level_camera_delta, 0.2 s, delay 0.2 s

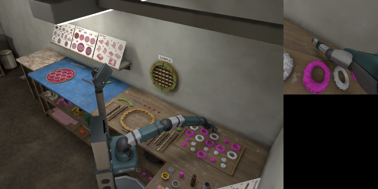R 595 1381 1297, 4 100 2, 92 -5 38, 32, tips 107 52 71, 21 97 127, 3 101 125. Base. Camera 1393, -1 59 81, 100 1 0

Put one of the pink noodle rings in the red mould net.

R470501454498505505504t500500500i501508498m501500501 B500500500
